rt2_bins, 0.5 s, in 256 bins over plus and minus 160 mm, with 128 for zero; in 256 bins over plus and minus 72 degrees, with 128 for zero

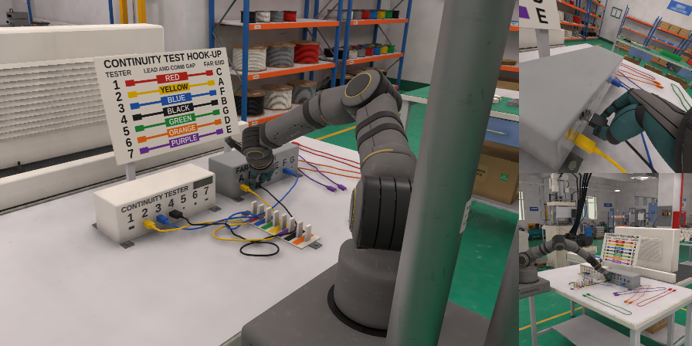R 578 -276 36, 43 0 -90, -2 -100 0, 5, tips 12 27 104, 13 53 106, 6 36 57. Base. Camera -200 564 525, 63 -68 -37, -73 -69 3

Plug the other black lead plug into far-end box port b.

0 134 130 128 128 128 127 255 128 128 128 129 128 127 128 128 126 128 128 128
